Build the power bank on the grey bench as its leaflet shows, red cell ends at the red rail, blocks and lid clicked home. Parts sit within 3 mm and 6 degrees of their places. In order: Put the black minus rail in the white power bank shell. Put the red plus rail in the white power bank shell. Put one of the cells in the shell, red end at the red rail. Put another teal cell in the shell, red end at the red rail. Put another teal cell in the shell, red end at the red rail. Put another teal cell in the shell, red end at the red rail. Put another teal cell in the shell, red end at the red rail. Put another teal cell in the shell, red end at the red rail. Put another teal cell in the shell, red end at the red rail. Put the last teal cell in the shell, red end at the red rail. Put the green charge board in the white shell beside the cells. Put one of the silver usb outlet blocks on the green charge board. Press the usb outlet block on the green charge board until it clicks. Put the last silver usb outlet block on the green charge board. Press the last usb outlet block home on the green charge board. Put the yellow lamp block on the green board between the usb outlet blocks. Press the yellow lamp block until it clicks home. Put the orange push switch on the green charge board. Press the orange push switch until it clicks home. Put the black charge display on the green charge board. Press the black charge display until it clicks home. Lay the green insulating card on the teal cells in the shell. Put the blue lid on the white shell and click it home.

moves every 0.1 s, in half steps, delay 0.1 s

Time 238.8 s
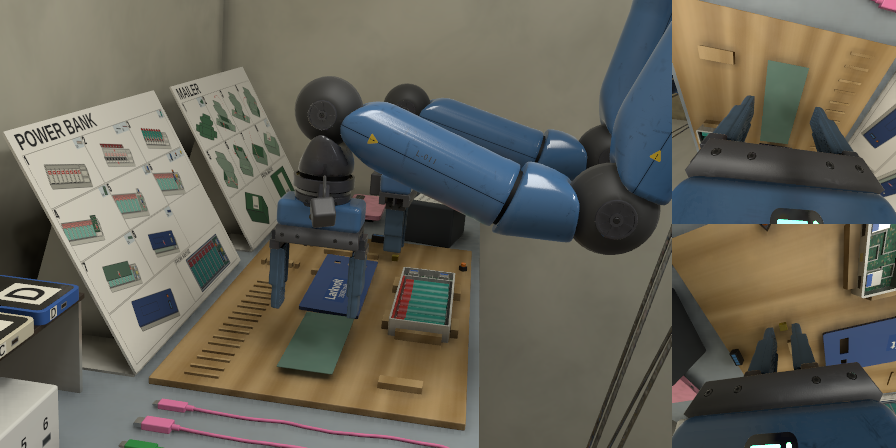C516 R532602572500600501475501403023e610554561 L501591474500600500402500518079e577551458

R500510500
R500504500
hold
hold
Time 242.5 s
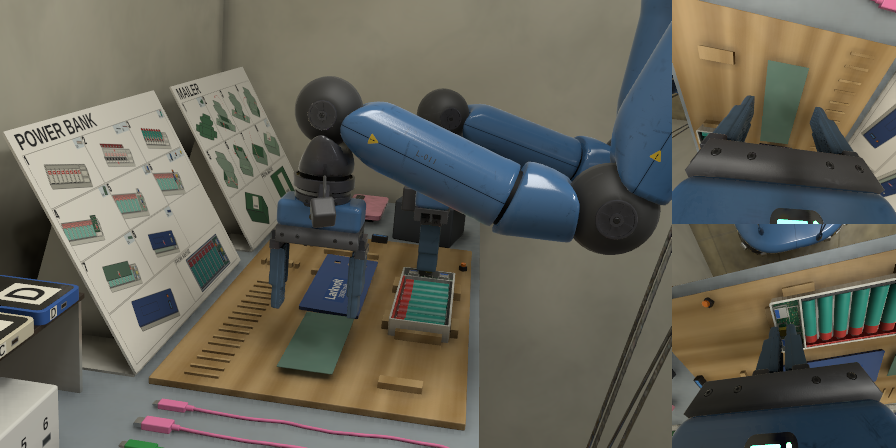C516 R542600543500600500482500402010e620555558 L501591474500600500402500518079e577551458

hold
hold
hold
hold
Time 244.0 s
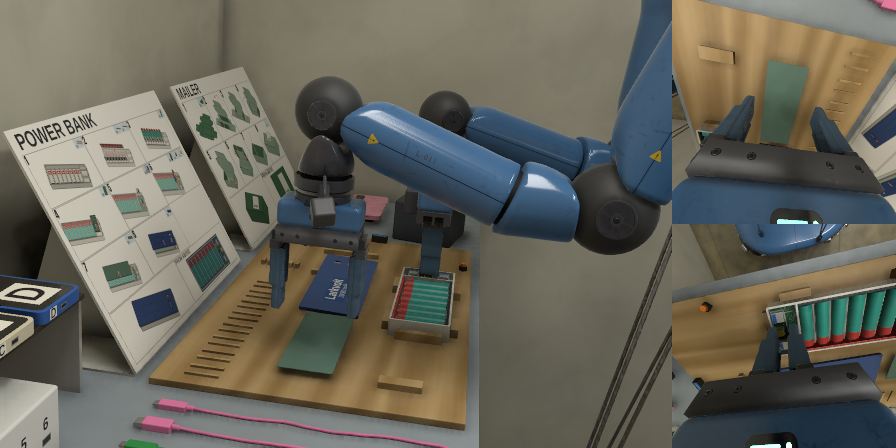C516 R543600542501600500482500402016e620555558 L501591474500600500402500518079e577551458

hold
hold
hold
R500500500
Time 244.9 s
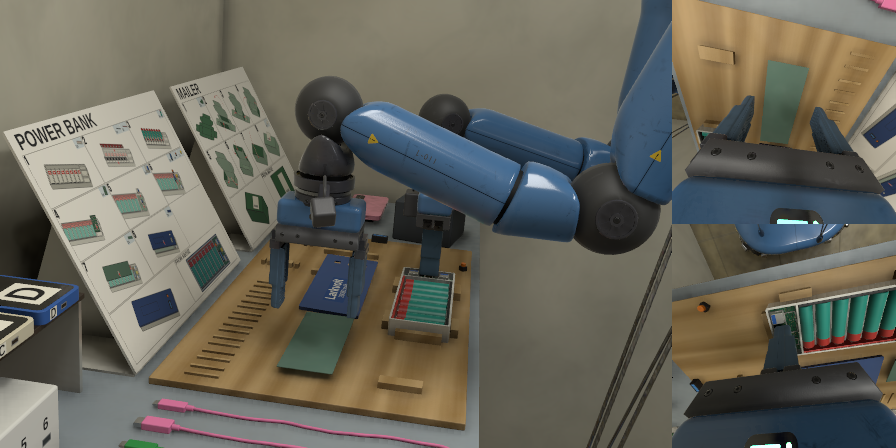C516 R543601542501600500483500401000e620555558 L501591474500600500402500518079e577551458

R502522501500500500500
R502522501
hold
hold
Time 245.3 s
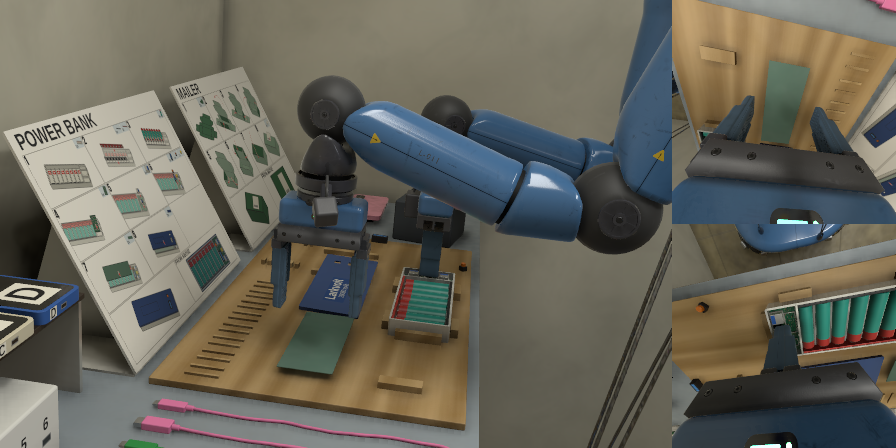C516 R543601542499600501483501402000e620555558 L501591473499600500402499518079e577550458

hold
R502514501
R502504501
R502486501
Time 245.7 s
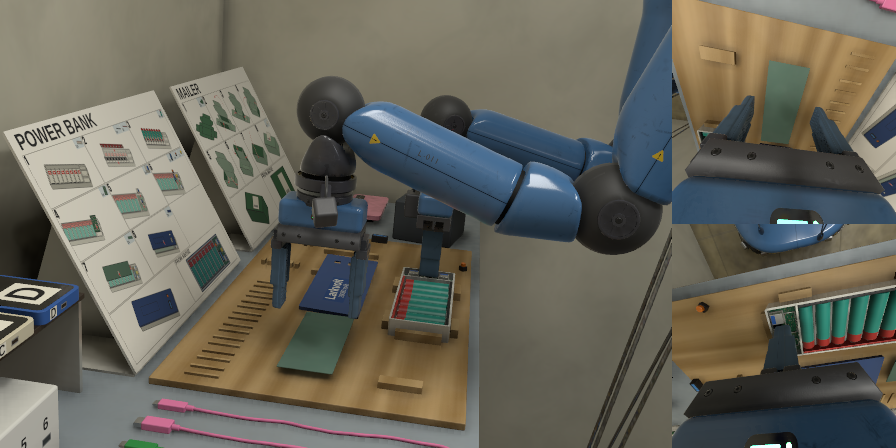C516 R543601542500600501483501402000e620555558 L501591473500600500402500518079e577551458

R503468502498498499500
R512466514499486502500
R526476532499472502520
R542490554500454500500
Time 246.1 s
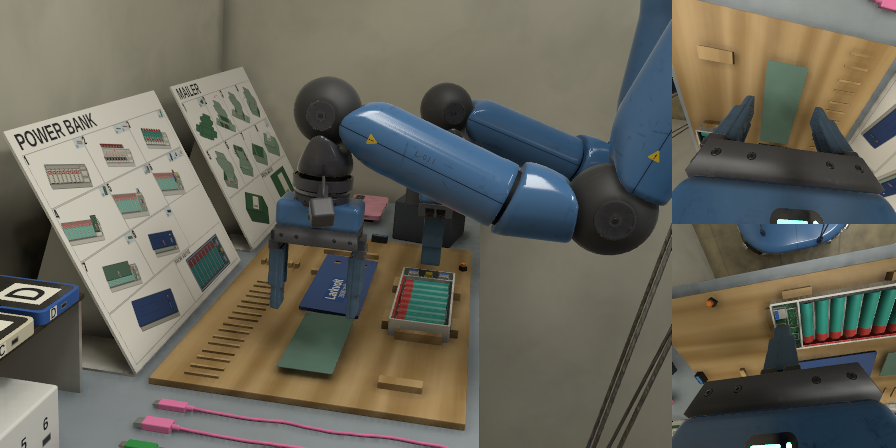C516 R544596543500600500487500401000e621556558 L501591474500600500402500518079e577551458

R550498570501440498500
R552502574501436498500
R550506567500440500500
R535514546502458501500
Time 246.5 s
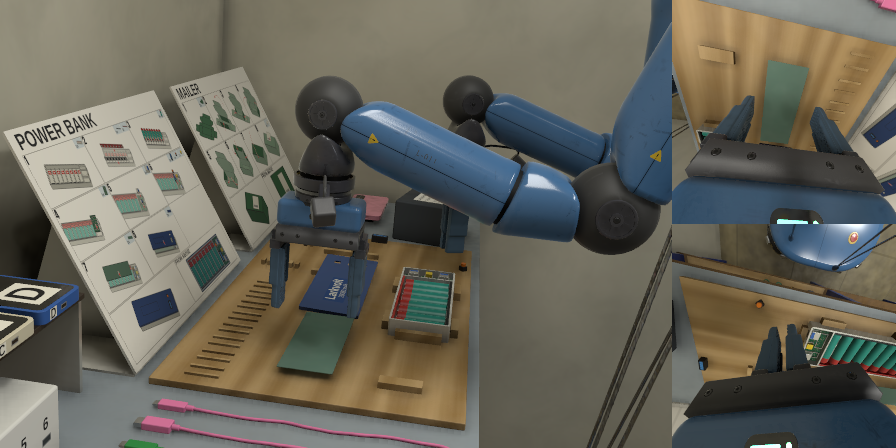C516 R554595557500600500528500404019e632555559 L501591474500600500402500518079e577551458

R520520527503476500500
R509518512501490498500
R502512504
R500506500
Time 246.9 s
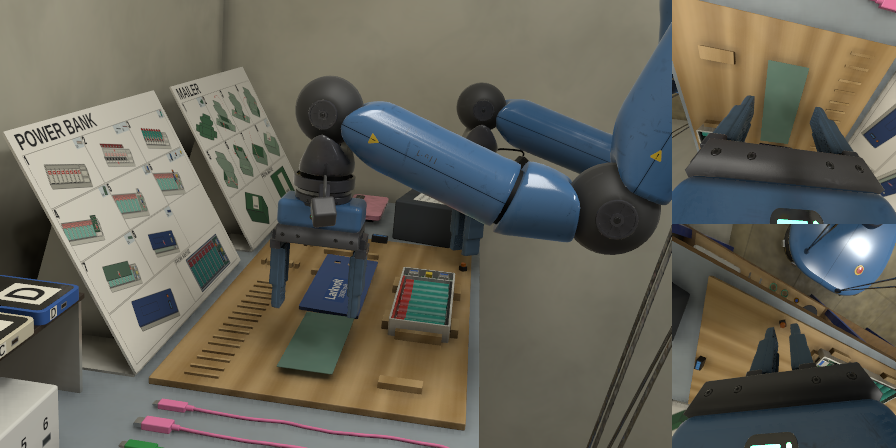C516 R560599564500600500548500412020e638555558 L501591474500600500402500518079e577551458

hold
hold
hold
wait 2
R500504500
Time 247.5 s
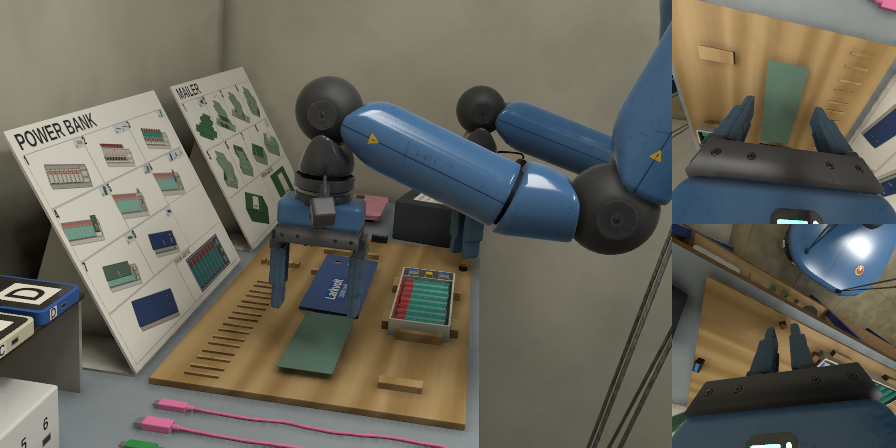C516 R560599564500600500548500412020e638555558 L501591474500600500402500518079e577551458

R500510500500498500500
R502516501
R502520501
R502516501
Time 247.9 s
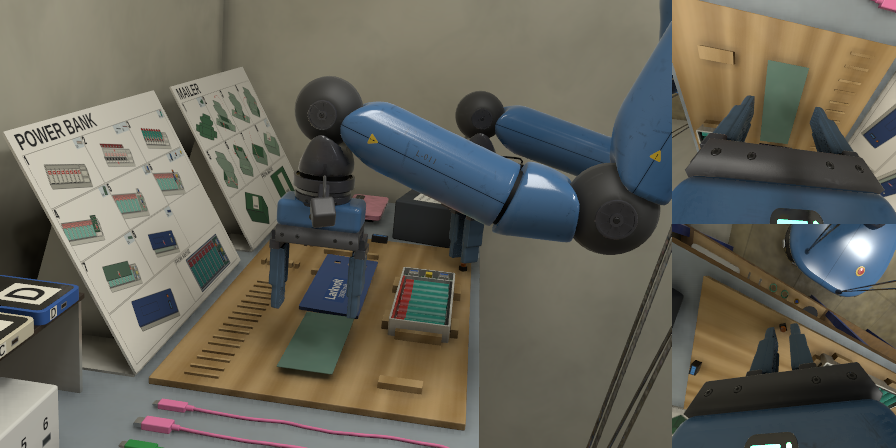C516 R560602564500600500549500413020e638555557 L501591474500600500402500518079e577551458

R500510500500500500487
hold
hold
hold
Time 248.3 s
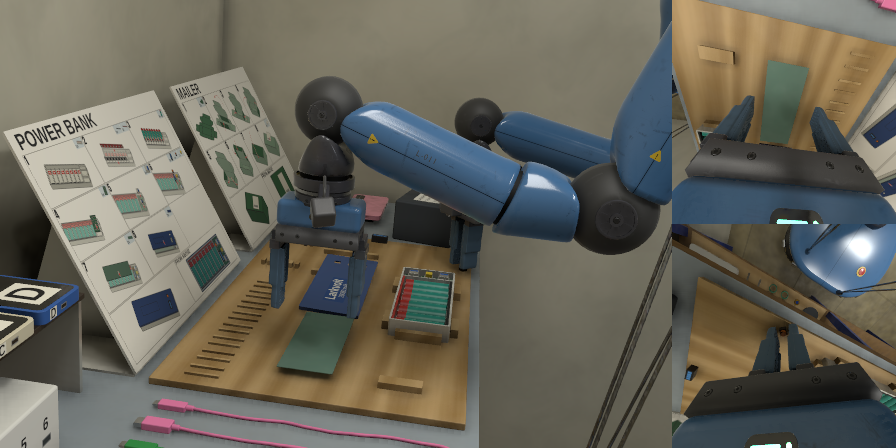C516 R560604564500600500549500413009e639555557 L501591474500600500402500518079e577551458

R500498500
R500490500
R500478500
R496466495500504500500
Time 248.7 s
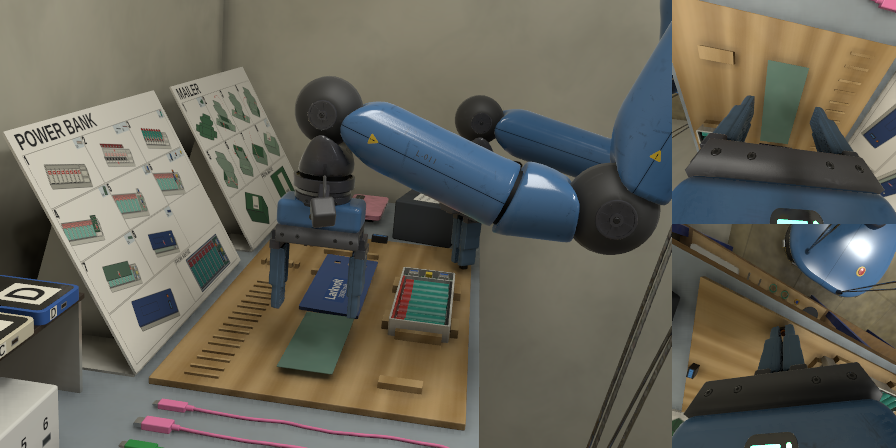C516 R560602564500600500549500413007e639555557 L501591474500600500402500518079e577551458

R488458486500510500500
R468468466500528500500
R448484446500544500500
R432494430500556500500
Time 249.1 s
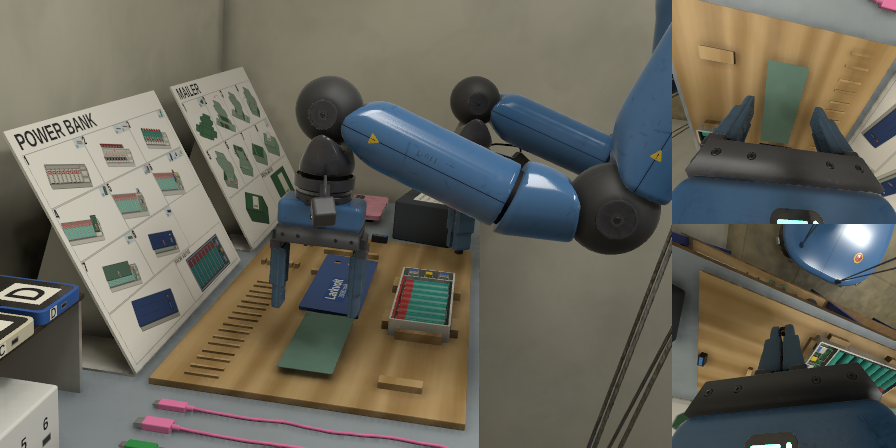C516 R555595559500600500535500406007e634555558 L501591474500600500402500518079e577551458

R427498424500562500500
R434502428500558500500
R447506441499548502500
R469508465499530502500
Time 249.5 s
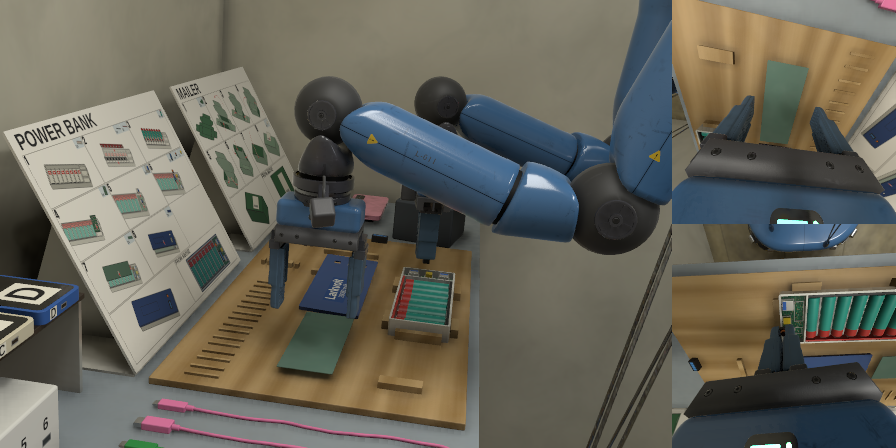C516 R540595543501600501493501400007e618555557 L501591474500600500402500518079e577551458

R486508485499512502500
R495504496499504502500
R500502500
hold
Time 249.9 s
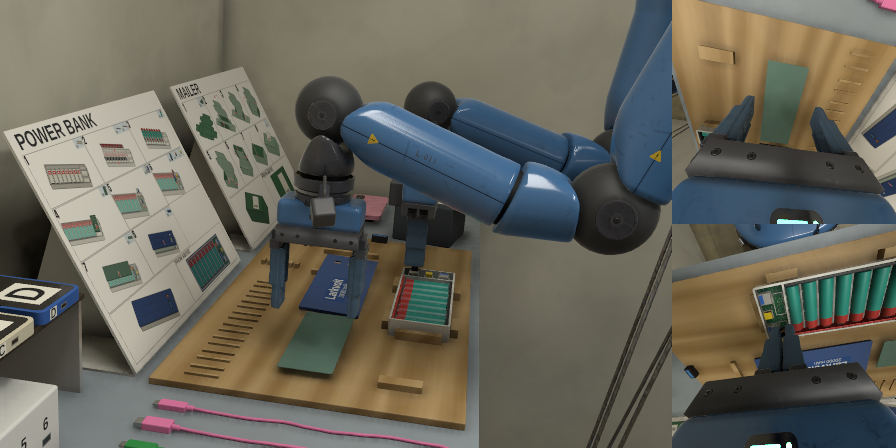C516 R537597540500600501482501402007e613555556 L501591474500600500402500518079e577551458

hold
hold
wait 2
R500504500
R500508500
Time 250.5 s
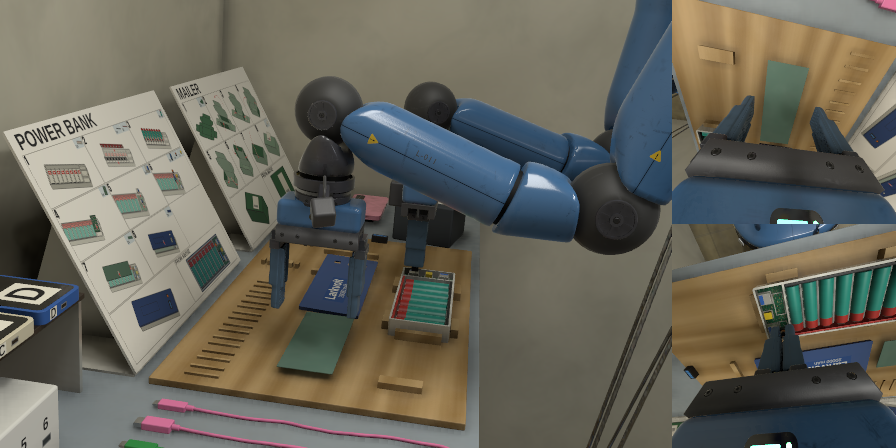C516 R537597540500600501483500402007e614555556 L501591474500600500402500518079e577551458

R500512500
R500514500
R500512500498500499500
R500508500498500499508
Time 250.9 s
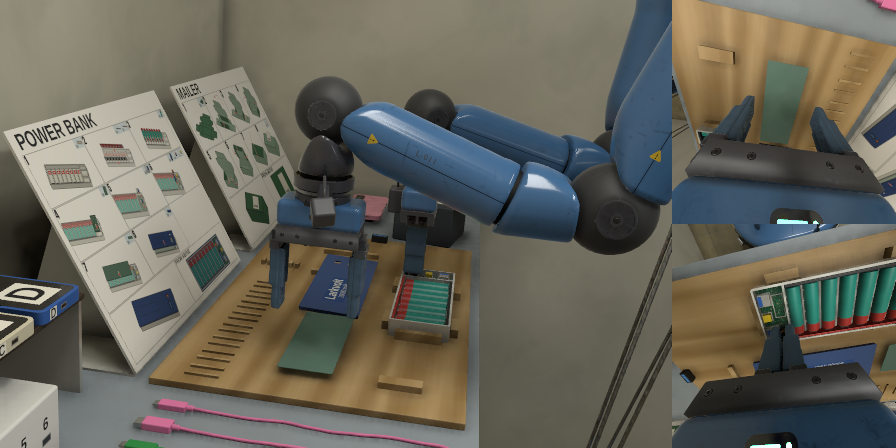C516 R537600540500600500483500402007e614555556 L501591474500600500402500518079e577551458

hold
hold
hold
hold
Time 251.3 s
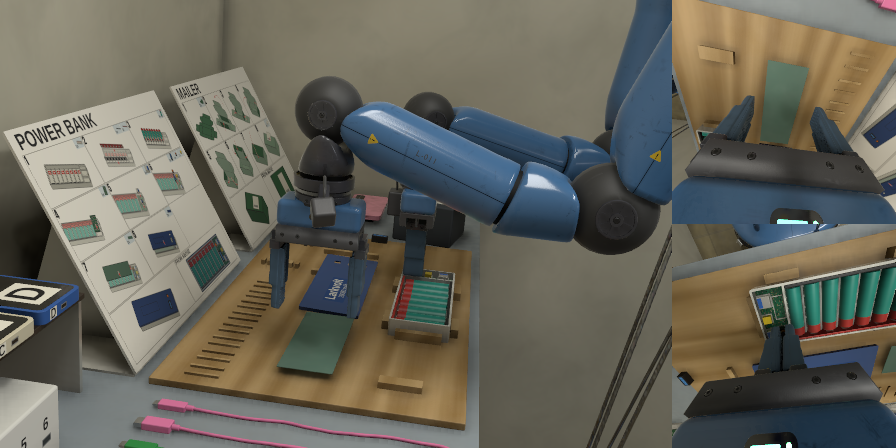C516 R537601540500600500483500402011e614555556 L501591474500600500402500518079e577551458

hold
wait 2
R503496500
R504494501
R506492499
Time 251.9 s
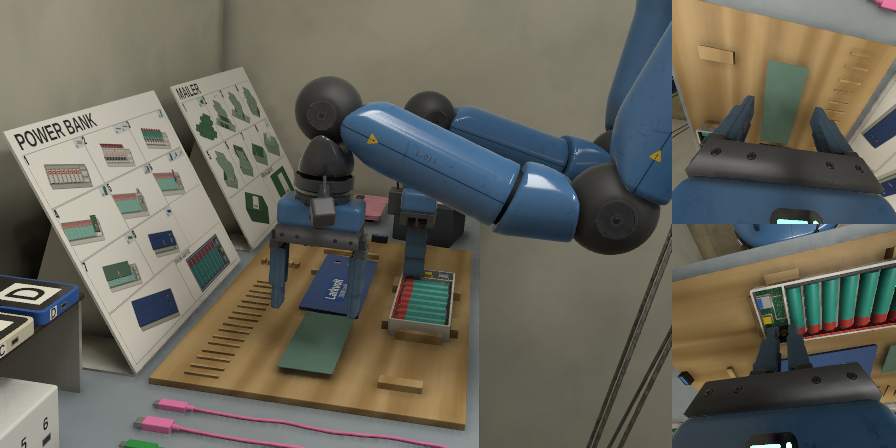C516 R537600540500600500483500402015e614555556 L501591474500600500402500518079e577551458

R504492498
hold
R500498500
R500500500500500500485
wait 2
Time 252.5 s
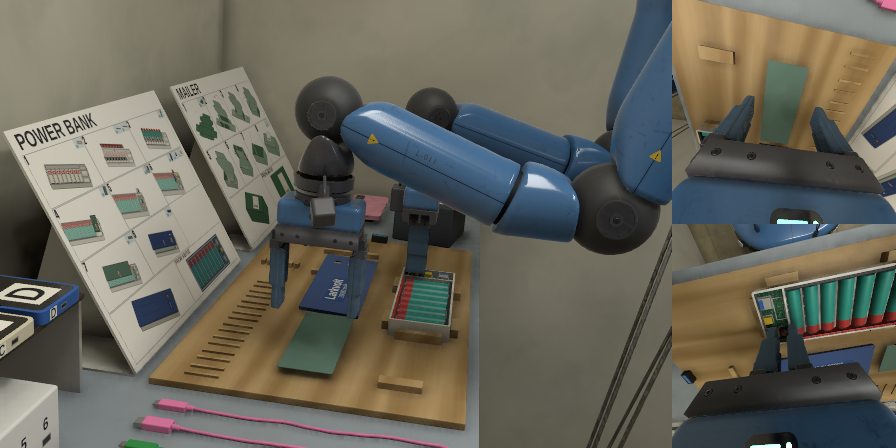C516 R538599540500600500483500402015e614555556 L501591474500600500402500518079e577551458

hold
hold
hold
hold
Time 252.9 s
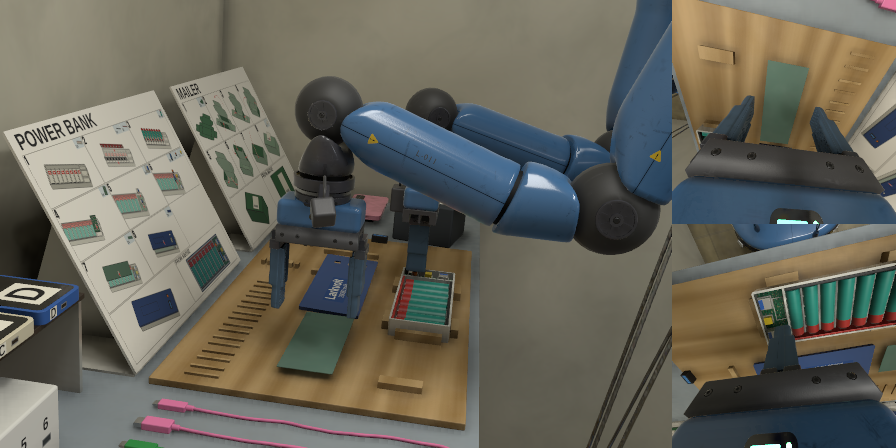C516 R538599540500600500483500402000e614555556 L501591474500600500402500518079e577551458

R500502500
R500506500
R500514500
R502518501
R502522501
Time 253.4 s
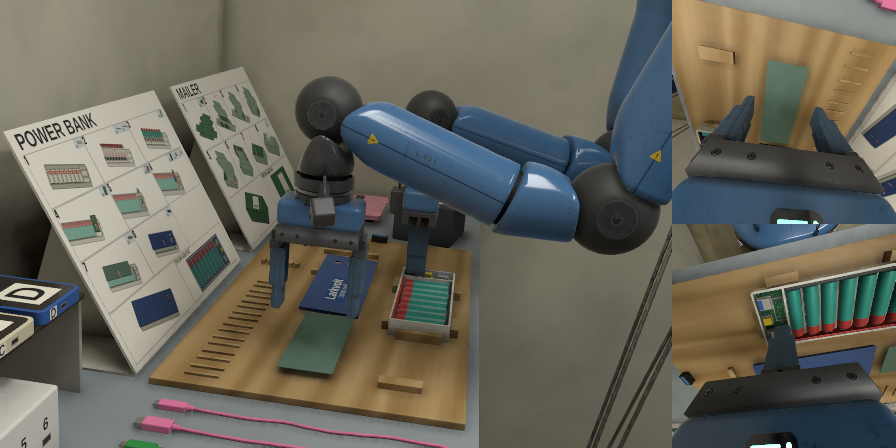C516 R538600540500600500483500402000e614555556 L501591474500600500402500518079e577551458

R502522501
hold
R502524501
hold
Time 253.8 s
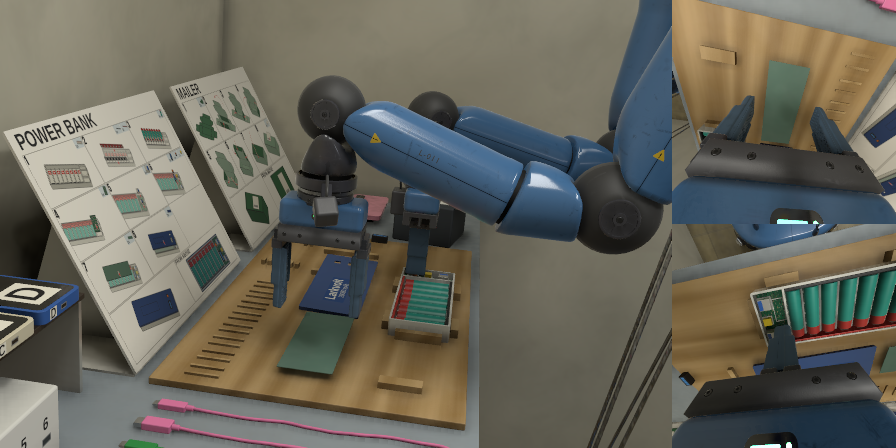C516 R538600540499600500483500402000e615555556 L501591473499600500402499518079e577550458

hold
R502514501
R500504503
R499486504
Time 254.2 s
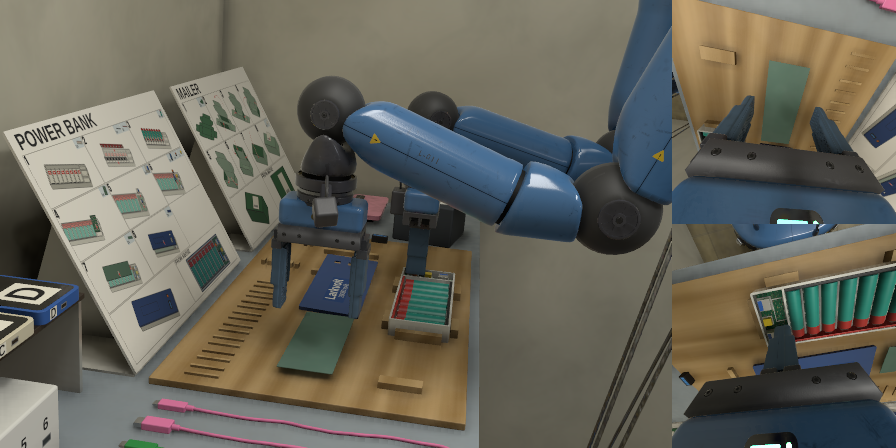C516 R538600540500600500483500402000e615555556 L501591473500600500402500518079e577551458

R499470512
R496472532
R491484556500502500524
R486494582500504500500
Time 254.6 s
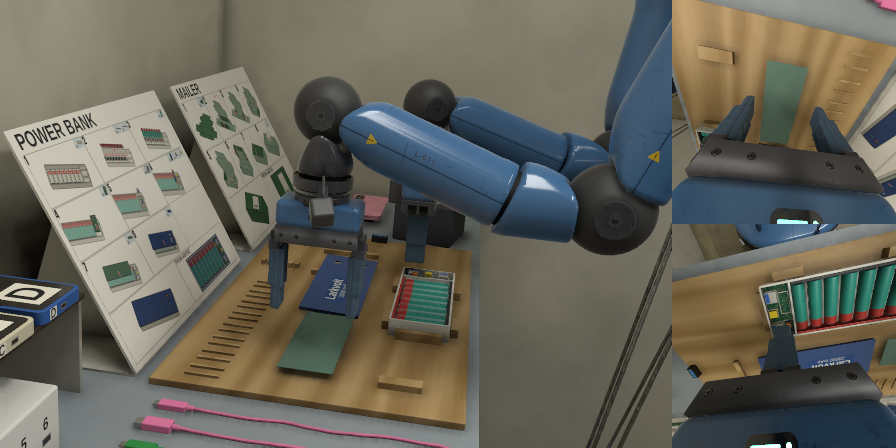C516 R537596543500600500483500402000e614555557 L501591474500600500402500518079e577551458

R481498600
R479500606502504501500
R480500607
R481500606503502500500
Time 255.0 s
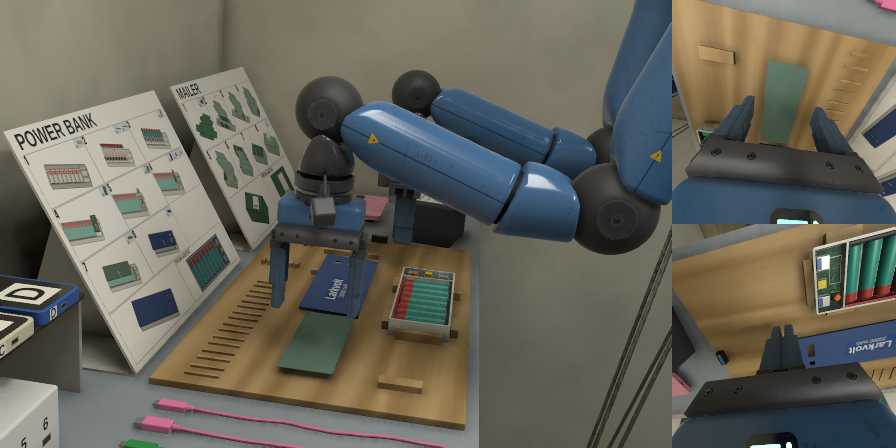C516 R534595563500600499480499402012e611555559 L501591474500600500402500518079e577551458

R483500604501504498500
R482502601
R484504592502502501500
R488512566502502501500
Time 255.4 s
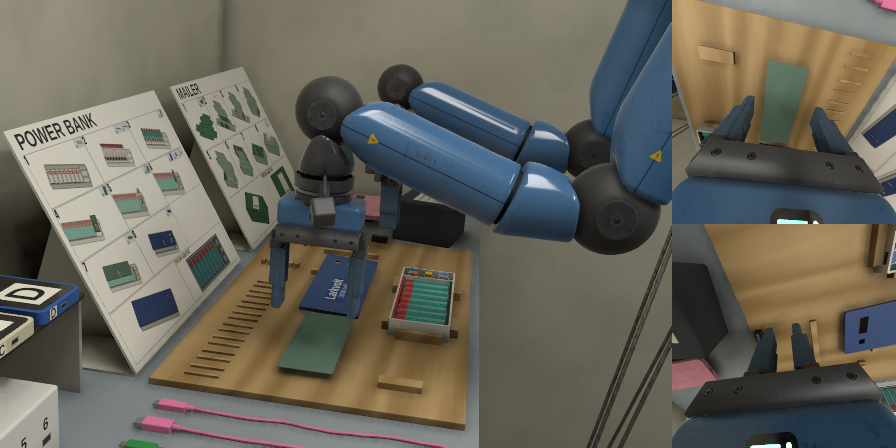C516 R530595586501600499478499403024e604553565 L501591474500600500402500518079e577551458

R493518540
R497516518
R498512503
hold
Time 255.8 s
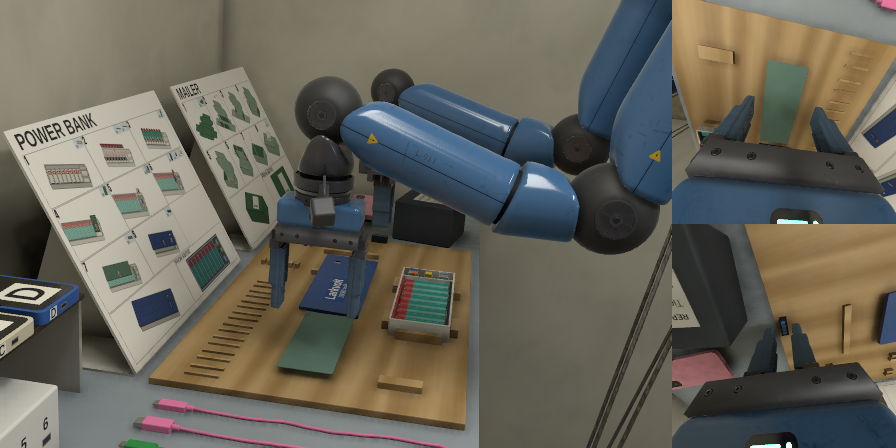C516 R528598597500600499477499403024e601552568 L501591474500600500402500518079e577551458

hold
R500500500
hold
hold
hold
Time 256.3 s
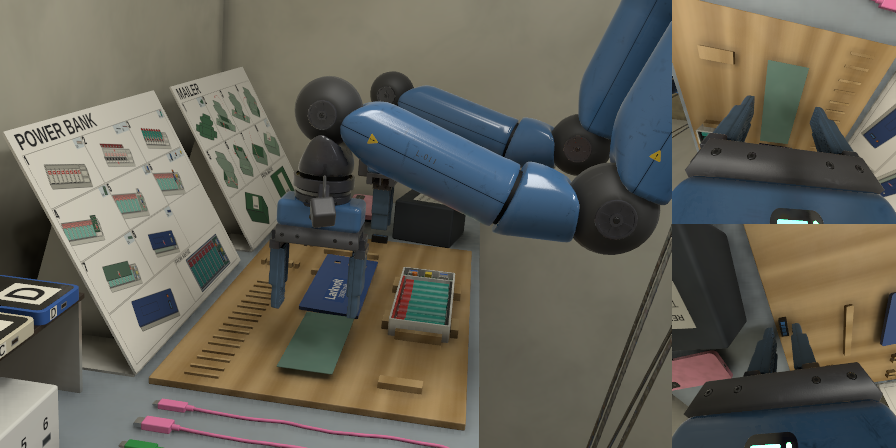C516 R528599596500600500477500403024e601552568 L501591474500600500402500518079e577551458

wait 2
R500504500500502500500
R500510500
R502518501500502500500
R503520500500502500500
R501516498
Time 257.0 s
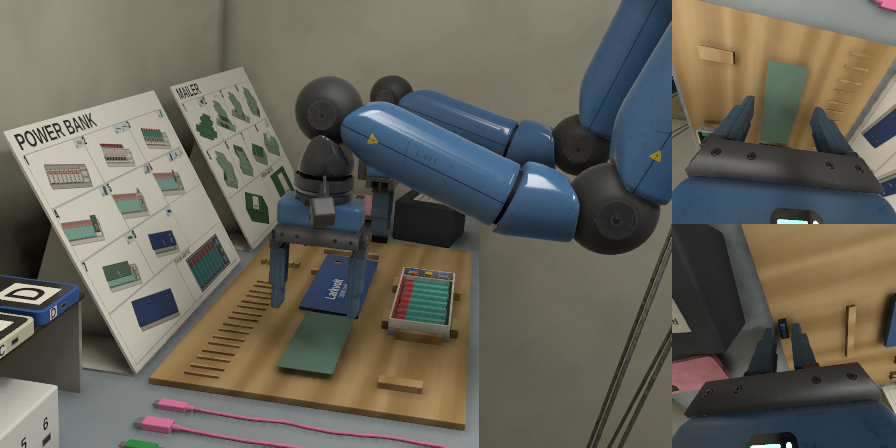C516 R528602596500600500476500403024e602552568 L501591474500600500402500518079e577551458

R498510499
R500504500
hold
R500500500500500500485
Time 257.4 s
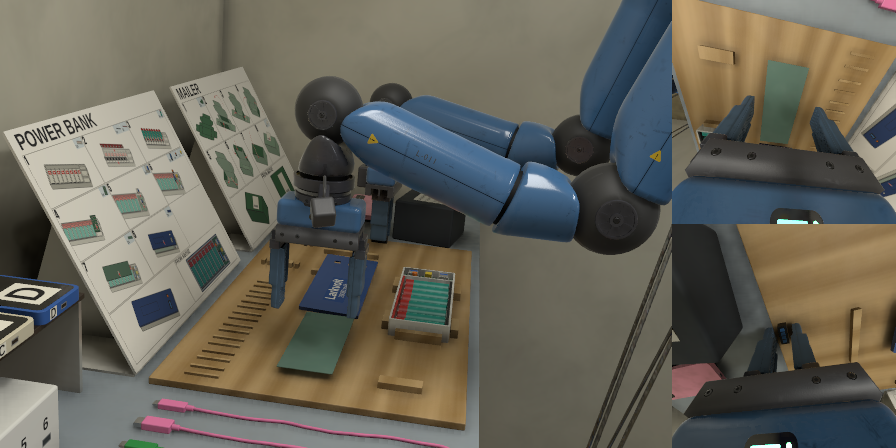C516 R528604596500600500475500403024e602552568 L501591474500600500402500518079e577551458

hold
hold
hold
hold
hold
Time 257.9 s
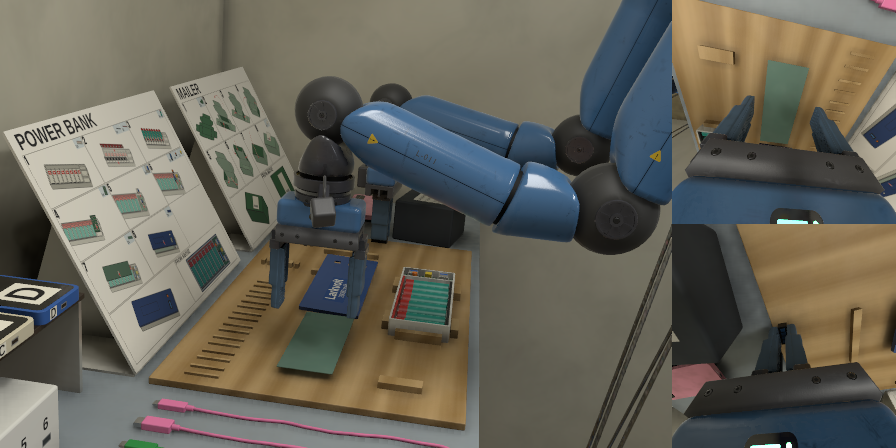C516 R528604596500600500475500403011e602552568 L501591474500600500402500518079e577551458

R500498500
R500490500
R500480500
R502468497
R504460491
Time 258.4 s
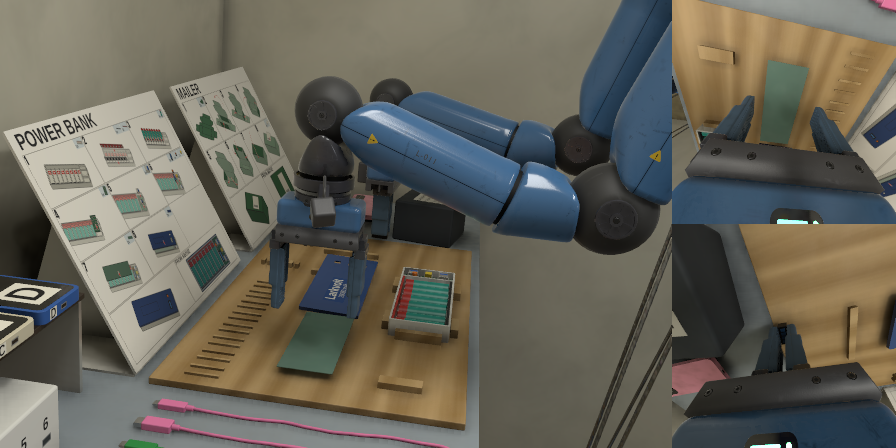C516 R528601596500600500475500403011e602552568 L501591474500600500402500518079e577551458

R511466468
R518478446500498500500
R524490423
R528496409500496500500
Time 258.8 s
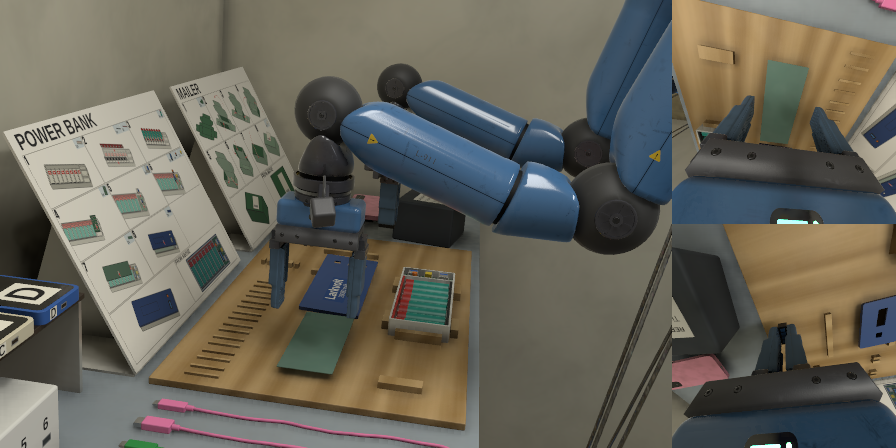C516 R531595588500600500476500403011e604553565 L501591474500600500402500518079e577551458

R531500404
R533500402500496500500
R531500401498496499500
R530500403498496499500
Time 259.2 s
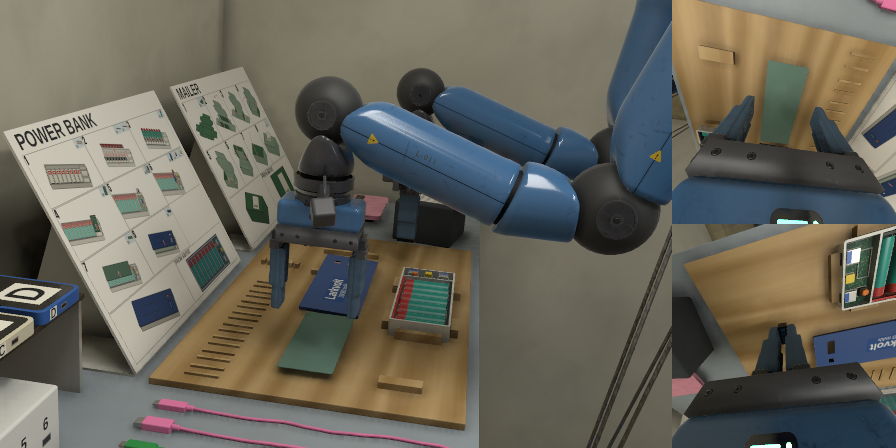C516 R537595566500600501479501402011e614555560 L501591474500600500402500518079e577551458

R530500403
R530502405498496499500
R525506419
R519508437
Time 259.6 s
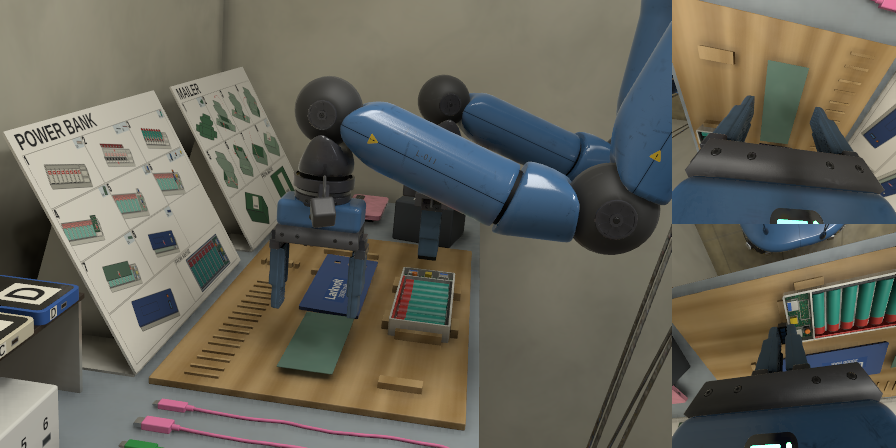C516 R544595545500600501482501402011e620555558 L501591474500600500402500518079e577551458

R513508462497498500500
R505508484
R501506496
R500502500500500500500
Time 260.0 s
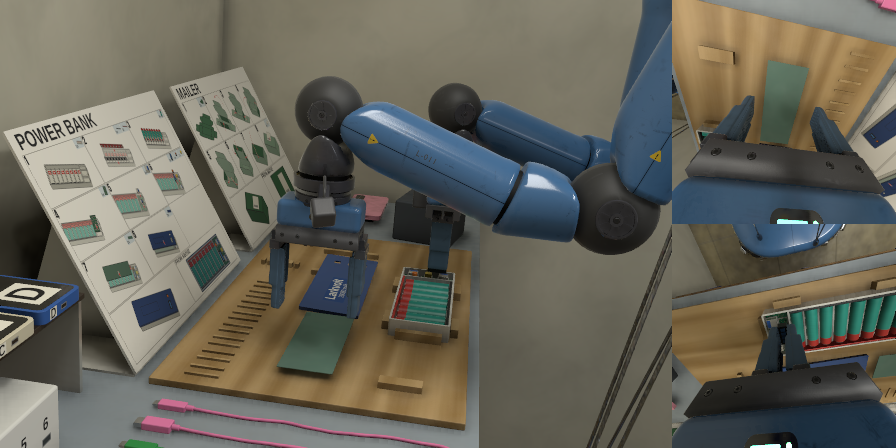C516 R546597538500600500483500402011e621556558 L501591474500600500402500518079e577551458

hold
hold
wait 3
R500504500
R500508500
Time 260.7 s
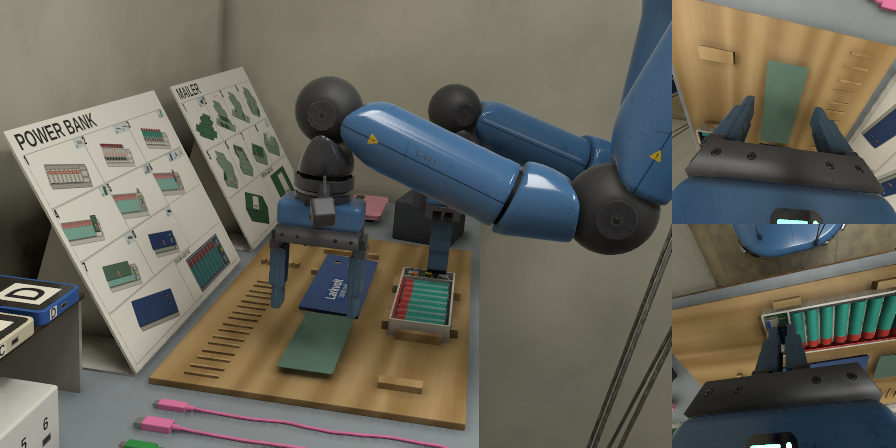C516 R546597538500600500483500402011e621556558 L501591474500600500402500518079e577551458

R500512500
R500514500
R500512500
R501508498500500500506
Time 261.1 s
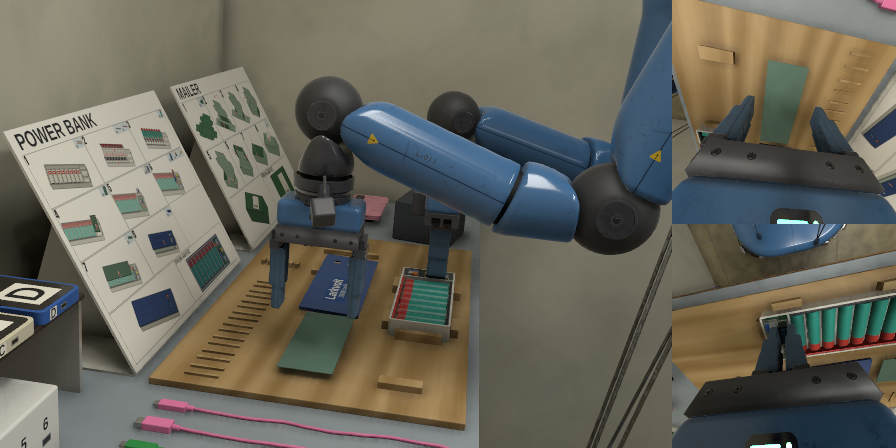C516 R546600538500600500483500402011e622556558 L501591474500600500402500518079e577551458

R501504498
hold
hold
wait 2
R500496500
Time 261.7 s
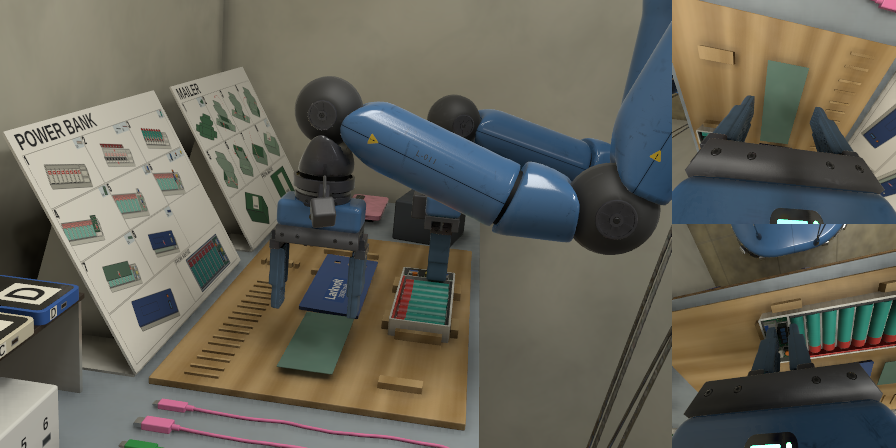C516 R546601538500600500483500402017e622556558 L501591474500600500402500518079e577551458

R500494500
R500492500
R502494501
R502496501
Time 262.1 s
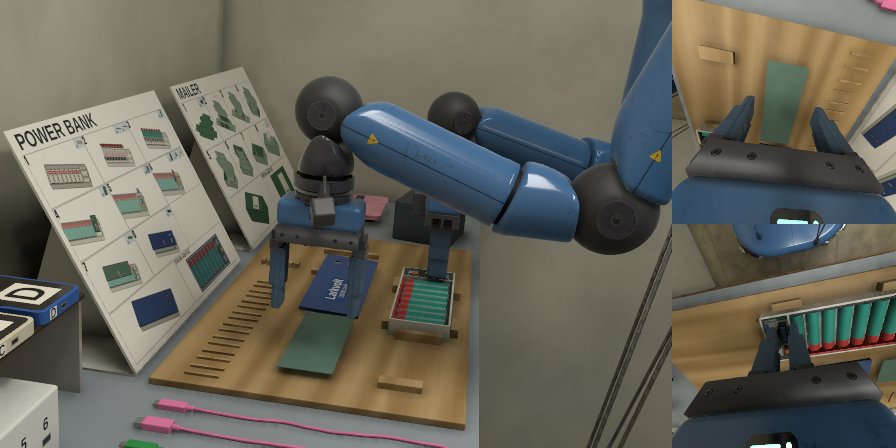C516 R546599538500600500483500402017e622556558 L501591474500600500402500518079e577551458

hold
hold
R500500500500500500483
hold
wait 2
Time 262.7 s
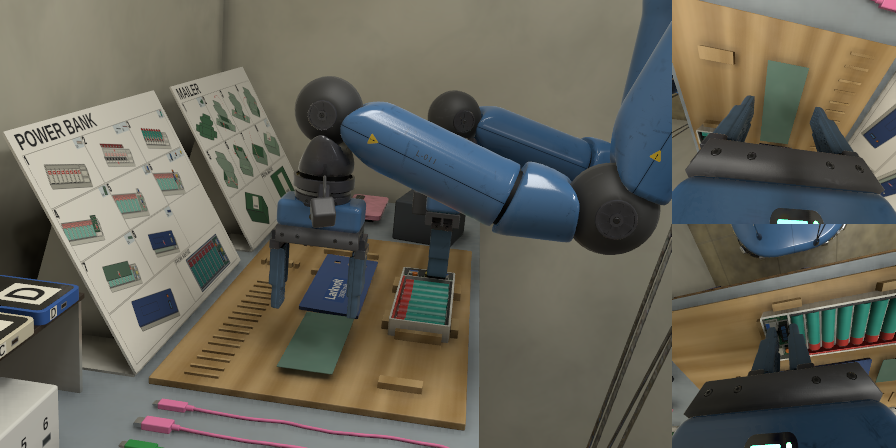C516 R546599538500600500483500402010e622556558 L501591474500600500402500518079e577551458

hold
hold
R500500500
R500502500
R500508500
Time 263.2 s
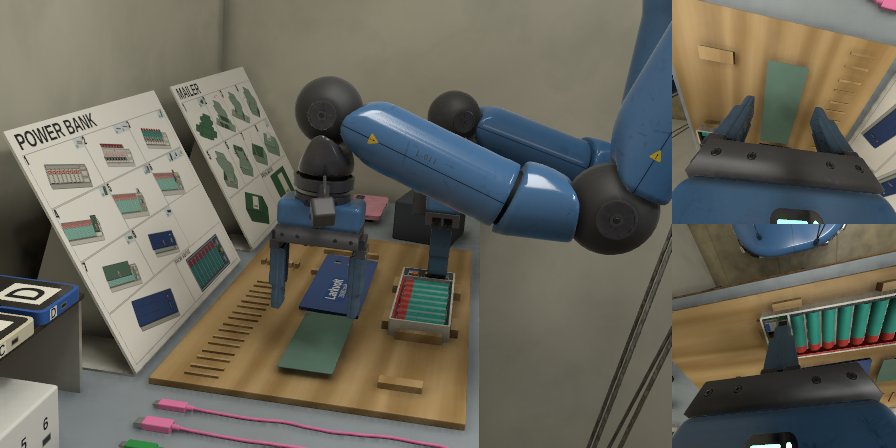C516 R546599538500600500483500402000e622556558 L501591474500600500402500518079e577551458

R500514500
R500518500
R500522500
R500524500
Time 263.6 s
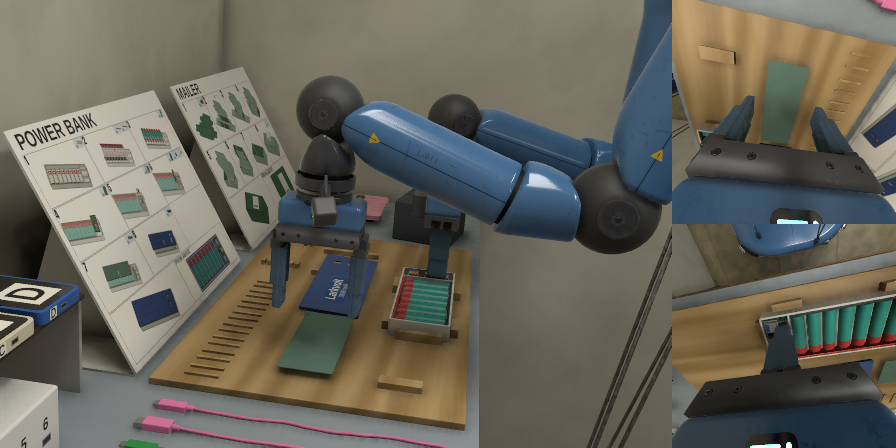C516 R546600538499600500482500402000e622555558 L501591474499600500402499518079e577550458

hold
hold
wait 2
R502516501 L497508500
R502504501 L497518500
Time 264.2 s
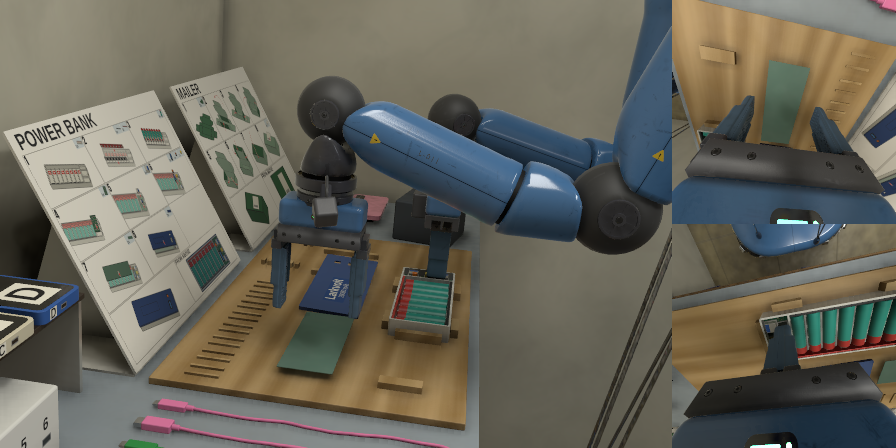C516 R546600538500600500483500402000e622555558 L501591474500600500402500518079e577551458

R501484498 L497528500
R500462500 L499534502
R496452505500494500500 L502530501
R489460514500482500540 L503520500
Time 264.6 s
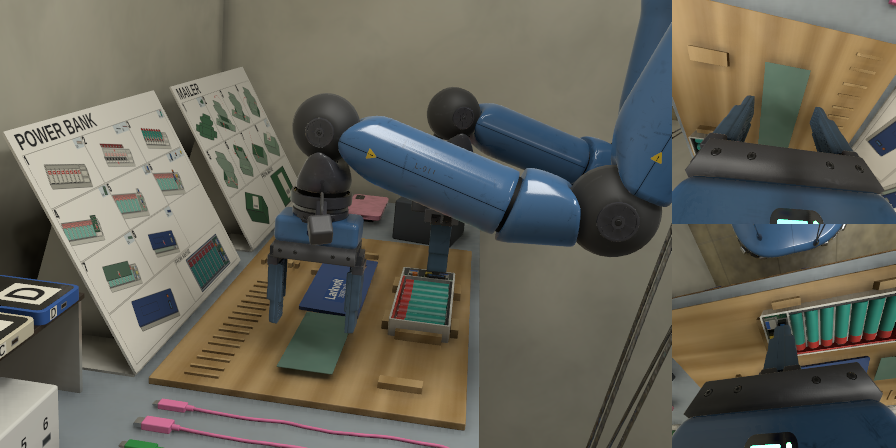C516 R545597538500600500483500402000e621556558 L500597474500600500402500518079e578551458

R473476533500458500540
R456492552500434500540
R446500567500418500540
R439500572500410500540
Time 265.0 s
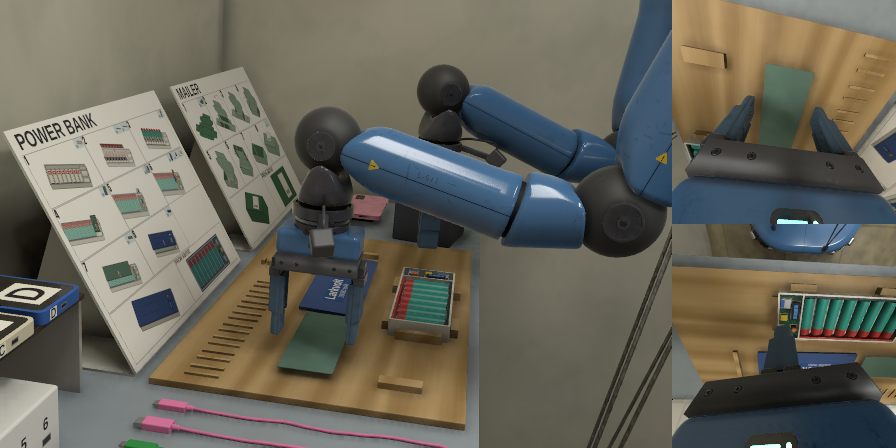C516 R540591545500600500513500401000e616555557 L501599473500600500402500518079e579551458

R437498575502404501540
R437498578502402501540 L500500500
R440500575502406501540
R443500570502412501536
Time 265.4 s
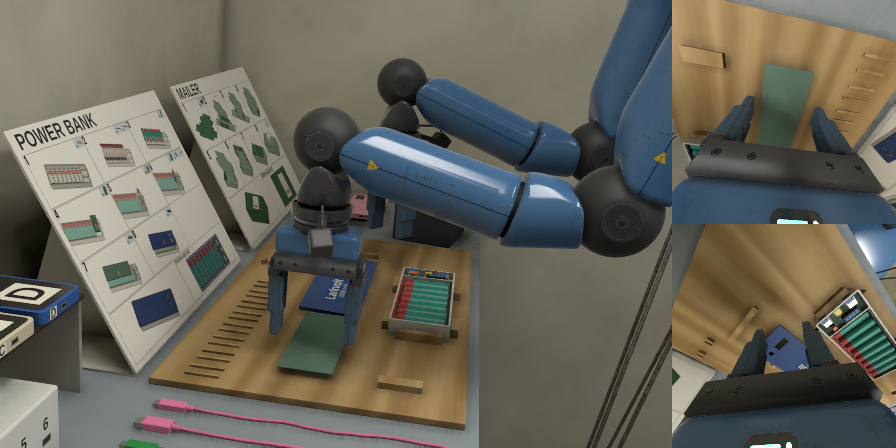C516 R527591562500600499575499433058e604553559 L501599474500600500402500518079e579551458

R456500552502432501500
R473498533502458501500
R486498515502480501500
hold
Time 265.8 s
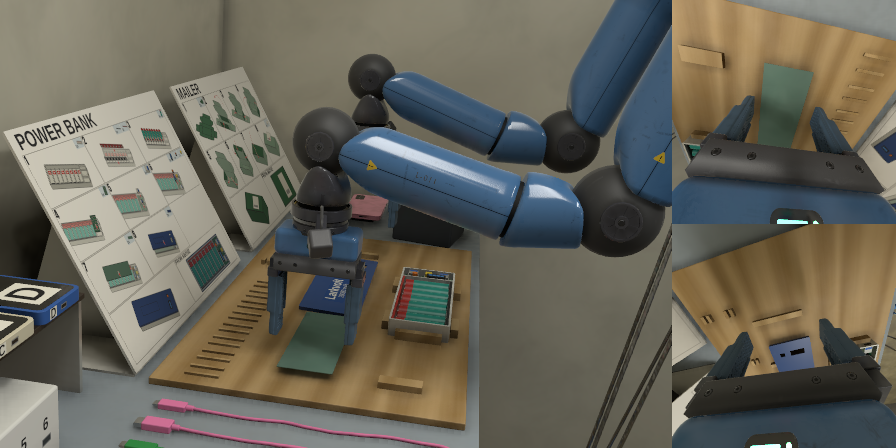C516 R517591574500600500598500478094e594550563 L501599474500600500402500518079e579551458

hold
R501500498500500500500
hold
hold
